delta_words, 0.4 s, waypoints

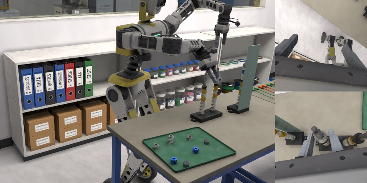R 443 531 1610, 48 74 -46, -69 0 -72, 36. L 522 409 1929, 0 100 0, -56 0 -83, 110. Base. Camera 741, 2 36 93, 100 -4 0

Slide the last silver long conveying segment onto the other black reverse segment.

R left 15 up 11 away 11 tipaway 0 L right 0 B500500500
